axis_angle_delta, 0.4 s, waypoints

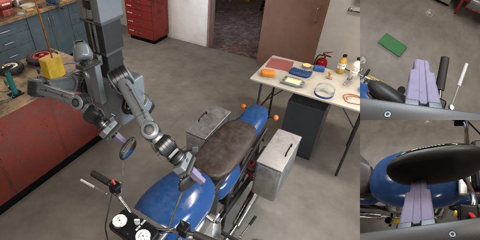R 278 339 505, -16 75 -64, 98 21 0, 0. L 288 761 530, -19 68 -71, 96 28 1, 0. Base. Camera 1004 1169 1466, -65 -46 -61, -57 82 -1

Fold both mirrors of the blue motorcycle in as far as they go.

right position: -0.4 0.7 0.0; rotation: 0.25 -0.02 0.97 0.5; gripper: 0.1
left position: -0.4 -0.4 -0.3; rotation: -0.67 0.72 0.16 0.3
base: 0.0 0.0 0.0
